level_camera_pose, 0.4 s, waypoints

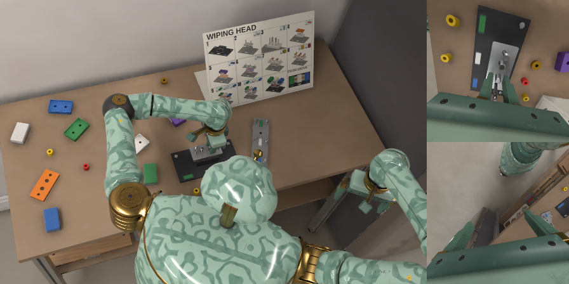R 508 1198 528, 0 100 0, -95 0 30, 110. L 126 1435 812, 0 100 0, -32 0 95, 21. Base. Camera 1506, 8 86 50, 100 -9 0
R627800382500600500405500530110 L532859453500600500468500595021 B500500500

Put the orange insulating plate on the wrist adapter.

L524845451501600501465500594021
